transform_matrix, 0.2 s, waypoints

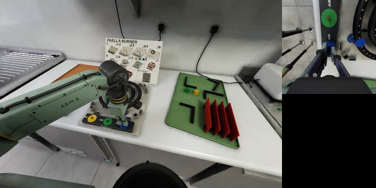R 484 149 72, 0 0 -100, 100 -1 0, 9. Base. Head 11 43. Camera 238 17 487, 72 14 -68, 20 -98 0
matrix: 0.011 1.000 0.003 0.484 1.000 -0.011 0.002 0.149 0.002 0.003 -1.000 0.072; gripper: 0.009
base: 0.000 0.000 0.000
head: 0.198 0.750

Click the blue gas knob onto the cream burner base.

matrix: 0.011 1.000 0.005 0.484 1.000 -0.011 0.003 0.149 0.003 0.005 -1.000 0.073; gripper: 0.022
head: 0.196 0.750
